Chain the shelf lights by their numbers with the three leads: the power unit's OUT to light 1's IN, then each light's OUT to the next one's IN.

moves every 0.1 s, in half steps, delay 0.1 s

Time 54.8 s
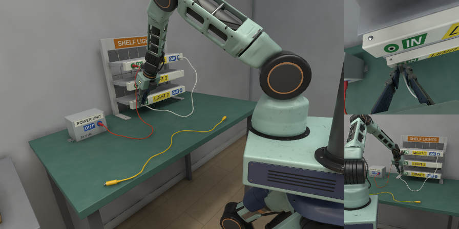C520 R457571509461582542573499568028e507466409

hold
hold
R508490494
R521474484
R542464476499504499500
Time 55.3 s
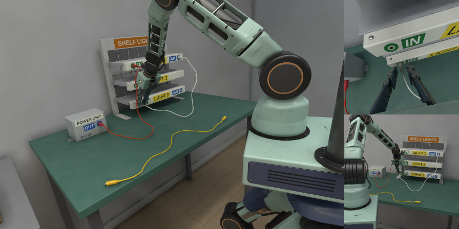C520 R459568507461582543573499568030e509463407

R567468469496512496500
R587480466493520496500
R602494467491528495500e517474458
R609504468488532492500
R611506469488534492500
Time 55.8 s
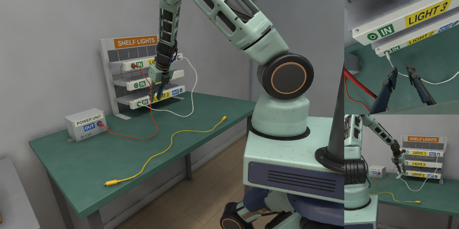C520 R480564499471585544584500555030e516455399

R612506473488536495500
R615508473488536495500e499496472
R614508472490536496500
R611508472493538496500
R612508473494538497500
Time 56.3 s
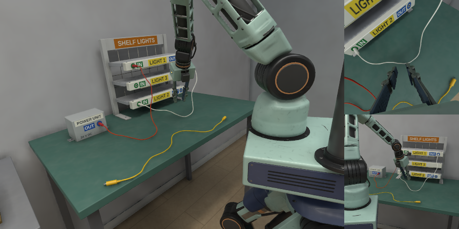C520 R510565492488590542597501526030e518451392

R608510475494536497500e495502487
R601510477497538497500e490506490
R595514477501538499500e490506493
R591518478504536498500e489506500
R587522480504536498500e488510508
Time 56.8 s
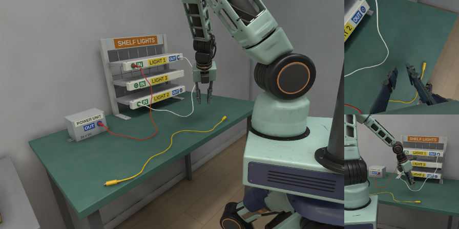C520 R540569485505590543599501488030e519451389

R576528483506536497500e485512513
R567538484506538497500e482518522
R550542487507536496500
R532544492507536496500
R514532497507528496500
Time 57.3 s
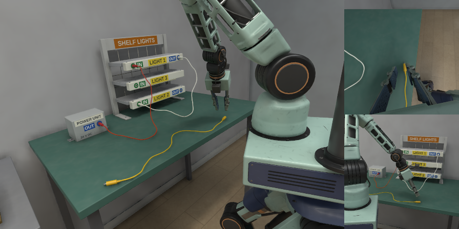C520 R556579481521588543590500455030e513456394

R506516500
hold
hold
hold
R499514501500502500492
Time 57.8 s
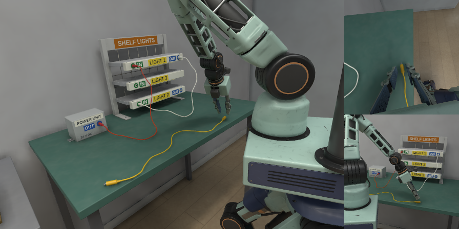C520 R557581481525586544587500451030e509460395

R500528503500504500500
R502534504500506500500
R500532503499506501500e498510531
R499526501e497512524
R499520501500500500500e496508516
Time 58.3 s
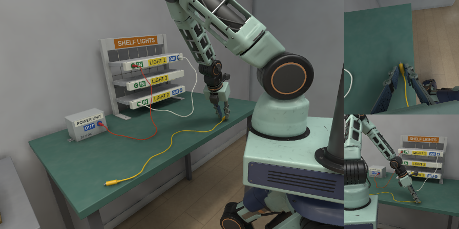C520 R556589482527587542585500447022e509462402

R500510500
R500506500500500500490
R500506500499500501490
R500506500499500501490
R497504500500500500485
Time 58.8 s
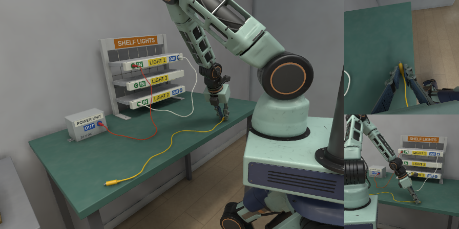C520 R557589482527587543585500447013e509462403

hold
hold
hold
hold
R497486506499496501500
R498466511499490501500
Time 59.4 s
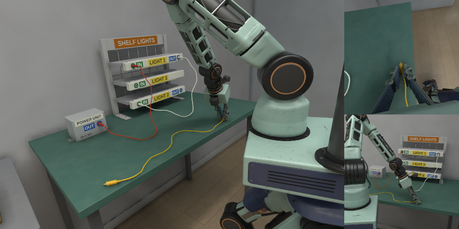C520 R557589482527586543585500447012e509462403

R501448531500480500500e539462493
R502442554500470500500e558454511
R506448579500466500500e565460536
R508460595500464500500e561476554
R505472603501464499500e556490566
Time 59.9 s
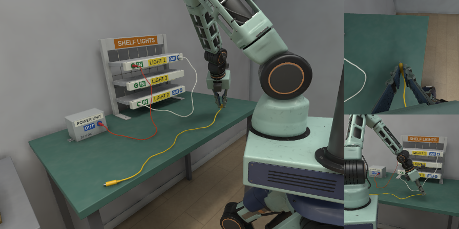C520 R557576498514587548596500472012e523453408

R505480609501464499500e548504572
R504486607501464501500e538514574
R501490610501464501500
R495492608501464501500
R491494606501464501500
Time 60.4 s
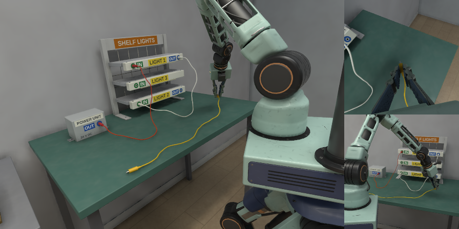C520 R558572528498587549600500505012e531459429

R484494605501464501500
R475496606501464501500
R465496605503462500500
R455498601504462501500e524564566
R439500588503464503500
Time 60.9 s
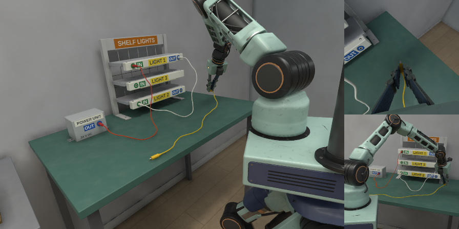C520 R551570555481587546592500539012e538473448

R423500576501464501500
R408500546501466501500
R399500512503466503500
R407502482501472501500
R426500462501480501500e472484480
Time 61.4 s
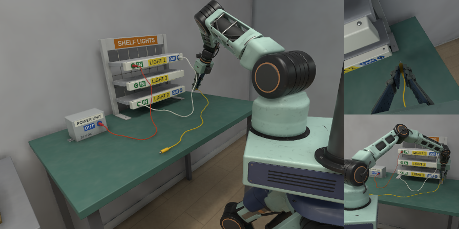C520 R530570565468586539577500563012e540484455

R448498459500488500500
R468500467
R484502482
R496502493499500501500
hold
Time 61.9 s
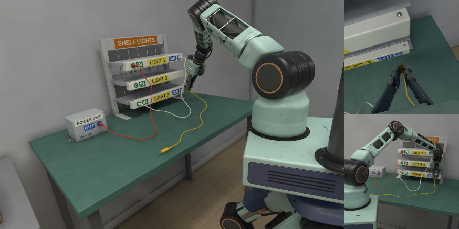C520 R520571557465586537573500569012e535480450

hold
hold
R493500513500498500500
R487500523501496501500
R484502523
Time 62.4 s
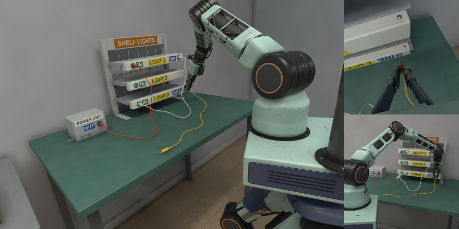C520 R519570560464586536571500570012e535482452

R484500518
R486500515
R489500512
R489498512
R488498510
